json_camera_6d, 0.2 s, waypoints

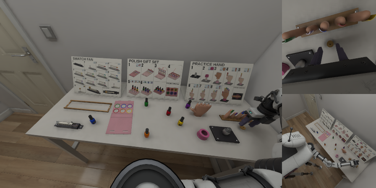R 618 177 549, 0 74 67, 99 8 -8, 44. Base. Camera 546, 0 -74 -67
{"arm": {"position": [0.618, 0.177, 0.549], "rotation": [0.112, -0.667, 0.737, 0.994, 0.077, -0.081], "gripper": 0.044}, "base": [0.000, 0.000, 0.000]}

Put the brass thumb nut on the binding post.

{"arm": {"position": [0.621, 0.193, 0.564], "rotation": [0.111, -0.667, 0.737, 0.994, 0.076, -0.081], "gripper": 0.034}, "base": [0.000, 0.000, 0.000]}
